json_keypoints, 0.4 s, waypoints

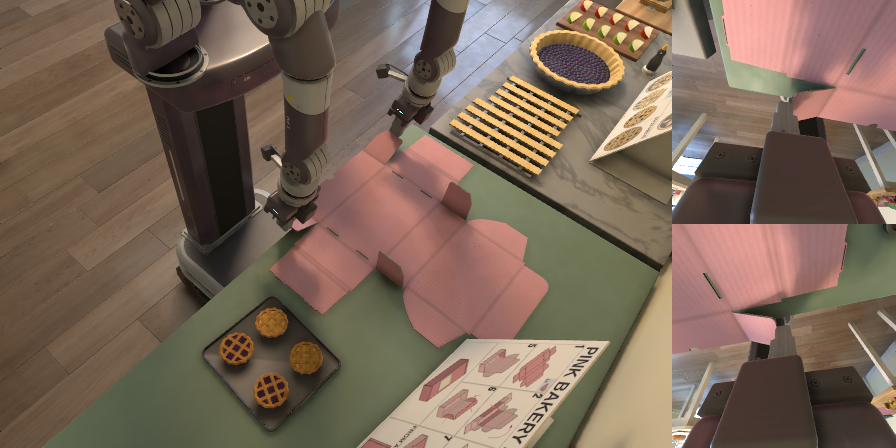R 313 -173 48, -23 -1 -97, -2 -100 1, 0. L 320 199 49, -23 2 -97, -1 -100 -2, 0. Base. Camera 734 -599 876, -34 48 -81, 76 64 7
{"right": {"points": [339.8, -171.6, 164.8, 313.0, -162.5, 47.8, 312.6, -182.5, 48.0]}, "left": {"points": [346.9, 196.3, 165.5, 319.6, 188.8, 48.5, 319.8, 208.8, 48.9]}, "base": [0.0, 0.0, 0.000]}

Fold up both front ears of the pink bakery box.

{"right": {"points": [340.6, -188.1, 142.7, 313.6, -177.3, 25.8, 313.3, -197.3, 25.8]}, "left": {"points": [346.6, 212.2, 142.7, 319.1, 203.1, 25.8, 319.3, 223.1, 25.9]}, "base": [-0.1, -0.2, 0.000]}
